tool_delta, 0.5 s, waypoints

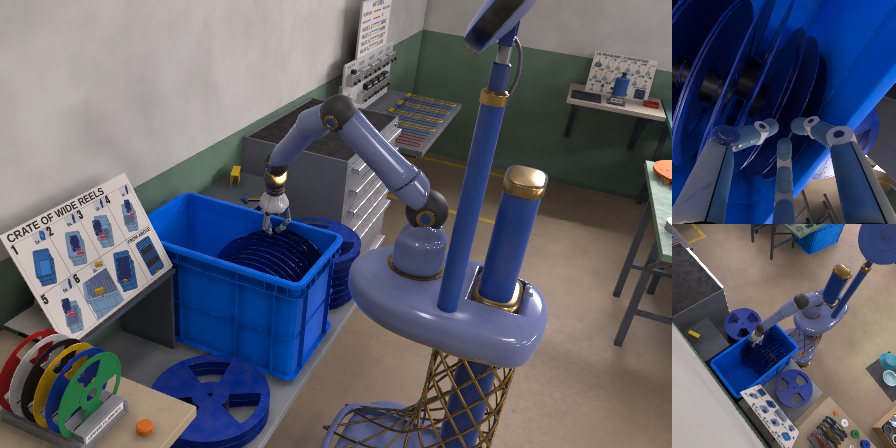R -113 943 1697, -2 98 19, 37 -16 91, 18, tips 0 -16 146, 15 9 146, -15 9 147. Base. Camera 1293, 5 47 88, 100 -10 0

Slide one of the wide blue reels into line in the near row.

R499503488503498501512t500490501i505502500m493503500 B500500500
